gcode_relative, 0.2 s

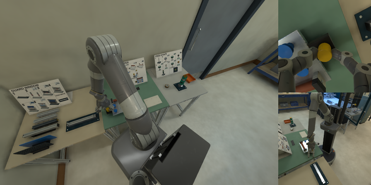R 495 25 80, 0 0 -100, 82 58 0, 23, tips 0 -24 175, 30 100 174, 0 22 177, -30 107 171. Base. Head -45 53. Camera -8 104 885, 42 -43 -80, -71 -70 0

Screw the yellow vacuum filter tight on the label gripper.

G91 G1 X0.0 Y0.0 Z0.0 A0.1 B0.0 C-22.3 S8.2
M100 (thumb) 0.0 -2.3 1.0
M100 (index) 0.0 -2.3 0.7
M100 (middle) 0.0 4.0 2.5
M100 (ring) 0.0 -1.0 0.1
